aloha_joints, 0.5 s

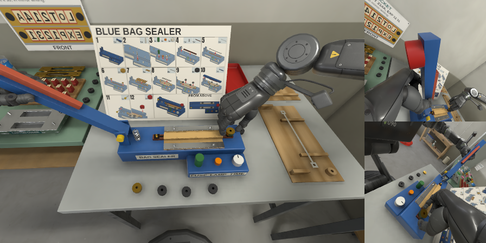R joints 135 52 -127 109 -37 58 111, 419 -166 90, 0 -1 -100, -22 98 -1, 18, tips 14 24 124, 15 70 125, 6 44 74, -10 40 66, -22 39 59. L joints 100 97 -85 117 163 -36 11, 432 269 243, -3 -99 -17, -100 3 0, 16, tips 15 -25 124, 15 -66 126, 6 -45 62, -10 -43 55, -22 -41 51. Torso joints 171. Base. Head -4 40. Camera 167 -6 446, 63 -5 -77, -7 -100 1
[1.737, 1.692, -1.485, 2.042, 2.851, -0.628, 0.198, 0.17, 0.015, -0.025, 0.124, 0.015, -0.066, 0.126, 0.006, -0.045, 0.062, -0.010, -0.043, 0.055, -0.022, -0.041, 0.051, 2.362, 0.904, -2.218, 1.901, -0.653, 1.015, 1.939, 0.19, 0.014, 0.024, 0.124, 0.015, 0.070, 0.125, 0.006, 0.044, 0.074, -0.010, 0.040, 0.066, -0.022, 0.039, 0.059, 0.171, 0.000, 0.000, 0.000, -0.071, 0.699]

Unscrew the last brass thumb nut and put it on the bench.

[1.737, 1.691, -1.483, 2.041, 2.849, -0.629, 0.202, 0.01, 0.019, -0.040, 0.120, 0.017, -0.051, 0.122, 0.006, -0.045, 0.062, -0.010, -0.043, 0.055, -0.021, -0.041, 0.051, 2.563, 0.966, -2.412, 2.099, -0.864, 0.687, 2.502, 0.18, 0.015, 0.024, 0.124, 0.015, 0.070, 0.125, 0.006, 0.044, 0.074, -0.010, 0.040, 0.065, -0.021, 0.039, 0.059, 0.171, 0.000, 0.000, 0.000, -0.070, 0.699]
